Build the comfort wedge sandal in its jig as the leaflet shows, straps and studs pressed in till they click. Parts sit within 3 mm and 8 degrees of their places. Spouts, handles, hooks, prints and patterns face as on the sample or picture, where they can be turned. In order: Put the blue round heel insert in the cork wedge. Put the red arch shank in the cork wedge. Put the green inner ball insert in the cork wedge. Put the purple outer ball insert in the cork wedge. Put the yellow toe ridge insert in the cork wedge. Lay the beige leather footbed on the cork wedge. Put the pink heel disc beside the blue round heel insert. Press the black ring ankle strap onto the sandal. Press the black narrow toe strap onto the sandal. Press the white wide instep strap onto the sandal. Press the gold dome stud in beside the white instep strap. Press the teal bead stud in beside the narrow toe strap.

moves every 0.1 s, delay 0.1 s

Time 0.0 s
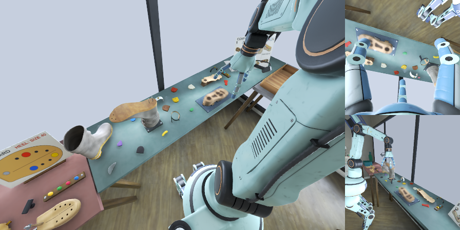C557 R571597358500600501407500463142t500418647i571541647m429541647e547509278

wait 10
B501498503
B502494510
B504487519
B507481528
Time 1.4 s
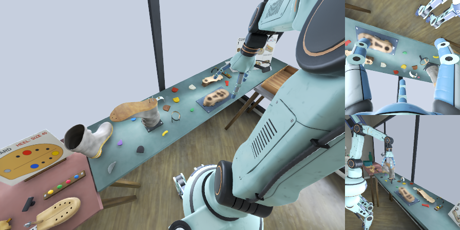C557 R571596359500600501407500463142t500418647i571541647m429541647e547509279

B509475536
B510471543
B512468548
B513467550
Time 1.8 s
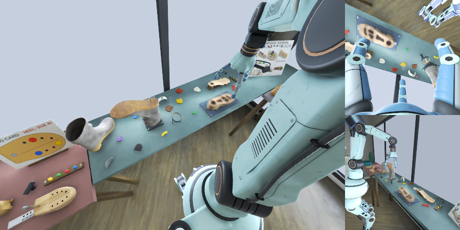C557 R571597358500600501407500463142t500418647i571541647m429541647e546509277

B513466551
B513467550
B512469547
B510472543
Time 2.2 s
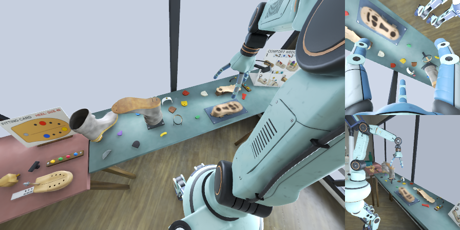C557 R571597358500600501407500463142t500418647i571541647m429541647e545509277

B508476536
B507481528
B505487520
B502493510
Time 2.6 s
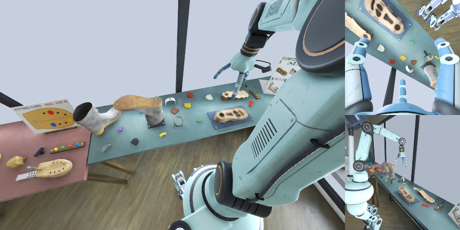C557 R571597358500600501407500463142t500418647i571541647m429541647e546509278

hold
hold
hold
hold
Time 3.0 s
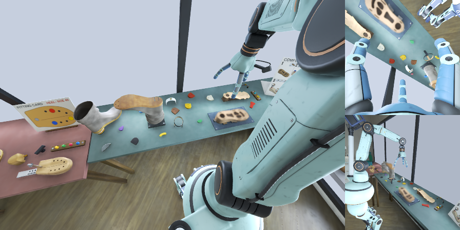C557 R571597358500600501407500463142t500418647i571541647m429541647e547509279

R500499501t500501500i499500500m501500500
R499494500t500512500i490494500m510494500
R496490500
R485496501500499500500t500510499i491495499m509495499
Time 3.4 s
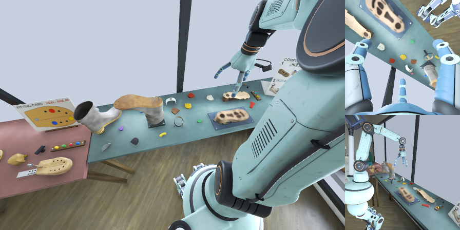C557 R570594359500600501407500463128t500428647i562536647m438536647e546509278

R473507503499497500500t500507499i491495499m509495499
R460519507499496500500t500506500i490495500m510495500
R451527511500496501500t500506500i490494500m510494500
R447530514500495501500t500506500i489494500m511494500
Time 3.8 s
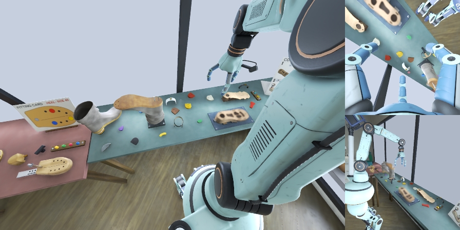C557 R557600361500600500409500459109t500435647i553531647m447531647e545509279

R446531517499495501500t500507500i490494500m510494500
R445531520499496501500t500508500i490494500m510494500
R446531521500496501500t500508500i490494496m510494496
R446531521500496501500t500509500i490494492m510494492
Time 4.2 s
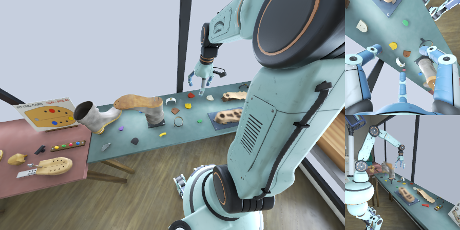C557 R533613368500600498412499453085t500444646i541524646m459524646e541513289

R446530522500496501500t500509500i488493487m512493487
R446530522500496502500t500510498i491495490m509495490
R446531523500496502500t500512492i496498494m504498494
R446531522500496501500t500512489i498499498m502499498
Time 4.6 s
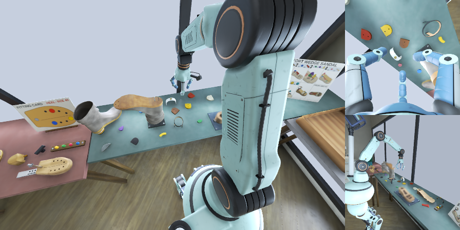C557 R510626378499600497415498447056t500456645i527516634m473516634e532522303

R445531521500496501500t500511490i500500499m500500499
R445531518500496502500t500509498i493496497m507496497
R445532515500495502500t500497504i500499500m500499500
R444532511501495501500t500499500
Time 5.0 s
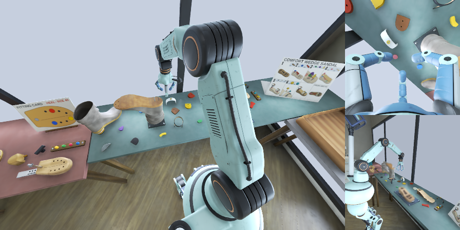C557 R486640386498600496419496442042t500470636i524514632m476514632e520536316

R443533506501496501500t500501497i499499500m501499500
R444532497500496501500t500508495i491495496m509495496
R446532489500496501500t500502496i501501500m499501500
R452528482500497501500
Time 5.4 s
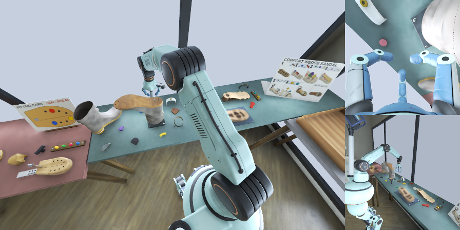C557 R461654386499600495423496436035t500471634i521512630m479512630e506552323

R458525478500497502500t500498499
R466520480t500499500
R475517484500498501500
R484513490
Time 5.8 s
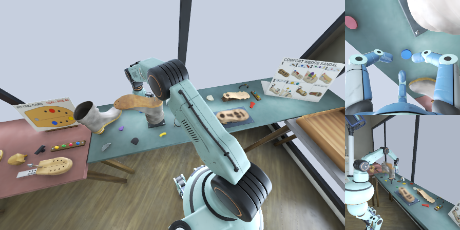C557 R444664378497600495425495434044t500470632i526515632m474515632e496561321

R492510496
R498505499
hold
hold
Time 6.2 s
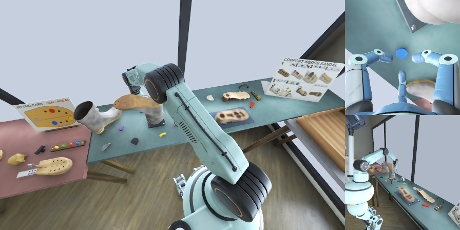C557 R441667376497600495426495433045t500470632i526515632m474515632e493564321

R500500500
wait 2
R499505500501500499500
R499511500502500499500
R498518500503500499500
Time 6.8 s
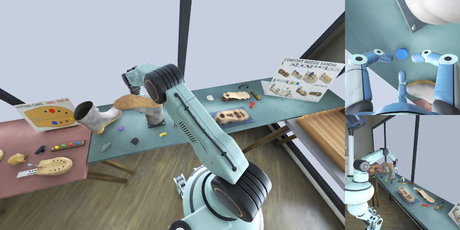C557 R441669376498600496426496433045t500470632i526515632m474515632e492565321

R497522500503500499500
R498522500502500499500
R499518500
R500512500
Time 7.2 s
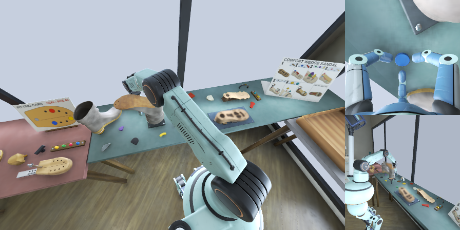C557 R440678376499600499426499433045t500470632i526515632m474515632e490570321

R501508500
hold
hold
R500501500i498499499m502499499
Rt500502499i495497498m505497498
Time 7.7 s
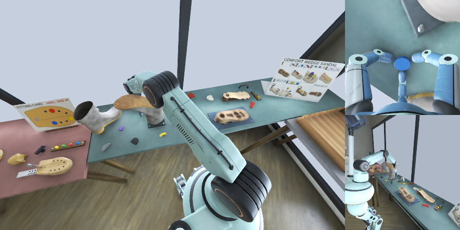C557 R440680376499600500426499433044t500470632i526515632m474515632e490572322

Rt500503499i494497498m506497498
Rt500499501i502501501m498501501
Rt500505501i498499502m502499502
Ri498499502m502499502
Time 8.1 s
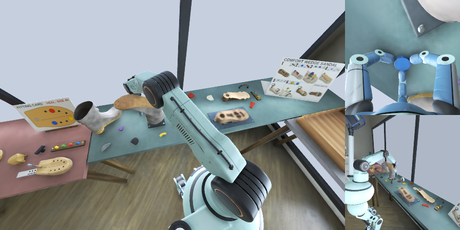C557 R440680376499600500426499433039t500472632i524514632m476514632e490572322

hold
Rt500504500i496498500m504498500
Rt500499500i499500500m501500500
Rt500500499i498499499m502499499
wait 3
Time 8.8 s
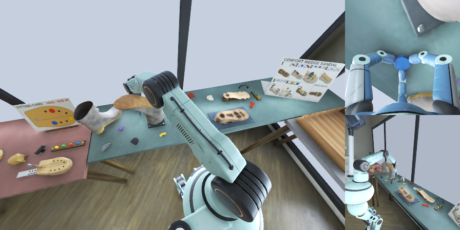C557 R440680376499600500426499433032t500475632i521512632m479512632e490572322

R501494501
R505486503
R518478508
R532474515
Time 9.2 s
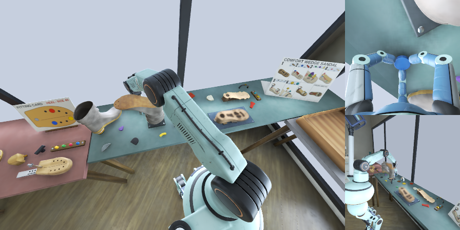C557 R442676377499600500426499433032t500475632i521512632m479512632e491570321

R544473520500501500500
R551476521
R556479516500502499500
R560483508500504499500
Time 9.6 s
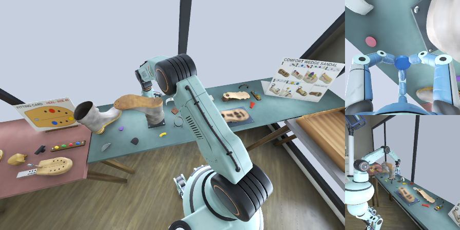C557 R462666385499600500425499434032t500475632i521512632m479512632e501558323

R561487499500506500500
R562490493500507500500
R561494488500508499500i499499499m501499499
R561496484499508499500
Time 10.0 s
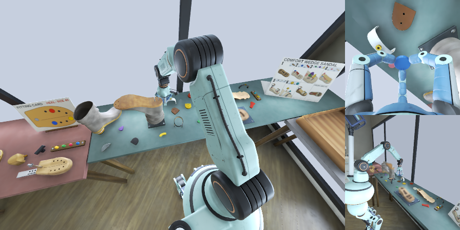C557 R489660384499600501419499441032t500475632i521512632m479512632e515545322

R560498481499508499500
R559499480500508499500
R559500479500509499500
R558500478499509499500
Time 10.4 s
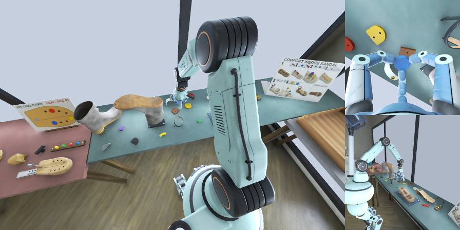C557 R515660376499600501412500452032t500475632i521511632m479512632e528535318

R558500478499509499500
R559500478500509499500
R558500479500509500500
R559499480500508500500
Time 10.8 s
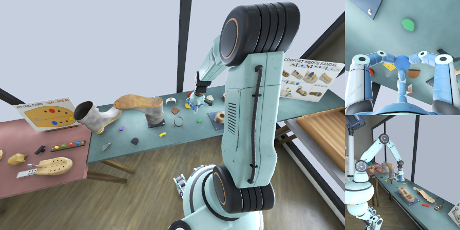C557 R541660366499600500407500464032t500475632i521511632m479511632e539529314

R560499481499508499500
R559499483499507499500
R556498486500506499500
R550497490500504499500
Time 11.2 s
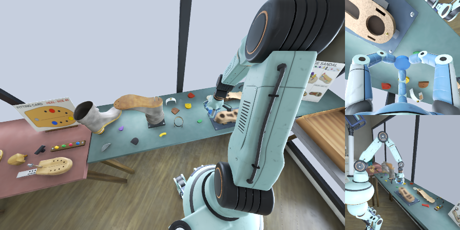C557 R567659358499600500403499475032t500475632i521511632m479511632e551526311

R540500495500502499500
R531503498
R519507499499501499500
R508508500
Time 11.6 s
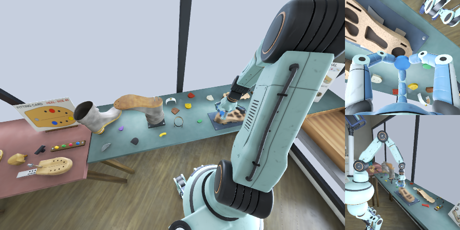C557 R583660356499600500402499478032t500475632i521511632m479511632e560526310

R501505501
hold
hold
hold
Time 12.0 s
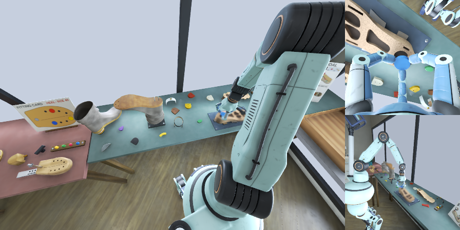C557 R584661356500600500402500479032t500475632i521511632m479511632e561528312

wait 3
R501506501501500501500
R503511501
R502511501
R501509501
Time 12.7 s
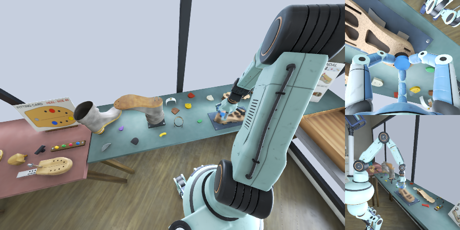C557 R584664356499600500402499479032t500475632i521511632m479511632e562529313

hold
hold
Ri499499500m501499500
hold
